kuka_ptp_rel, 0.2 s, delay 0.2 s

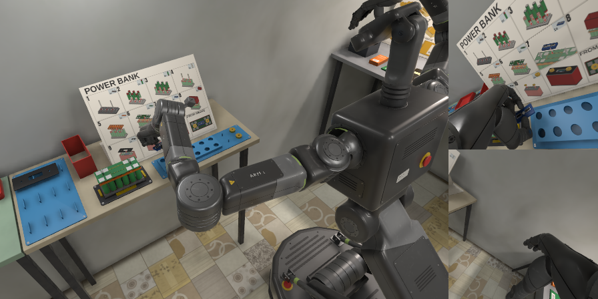R joints 137 68 -69 116 -79 110 -130, 359 -298 339, 0 0 -100, 100 0 0, 96, tips 15 -12 123, 21 106 124, 4 106 125, -13 107 122, -28 104 102. L joints 123 84 -108 104 70 -66 42, 499 486 86, 0 0 -100, -95 -32 1, 8, tips 18 -30 107, 18 -62 108, 6 -44 63, -10 -42 56, -22 -42 51. Torso joints 188. Base. Camera -253 716 761, 62 -40 -67, -56 -83 -2

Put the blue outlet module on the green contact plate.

L: PTP_REL {A1 -1.20, A2 -0.57, A3 1.85, A4 -11.56, A5 9.81, A6 0.64, A7 -19.42}
L: GRIP(0.0)
